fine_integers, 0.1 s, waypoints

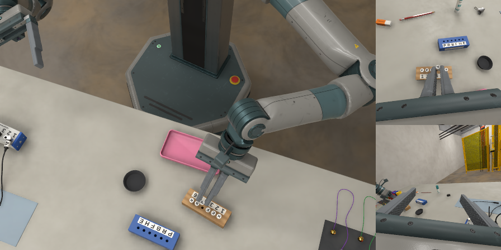R 617 -118 229, 70 71 -7, 63 -67 -39, 128. L 633 408 77, 54 -10 -83, 4 -99 15, 11. Camera 885 521 1102, -36 -22 -91, -48 88 -2
61716,-11768,22931,-18330,-3583,-14364,12800,63331,40789,7732,28884,1131,8457,1085

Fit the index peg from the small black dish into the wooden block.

61699,-11826,22921,-18318,-3577,-14376,12800,63199,41183,7149,29350,-496,10106,876
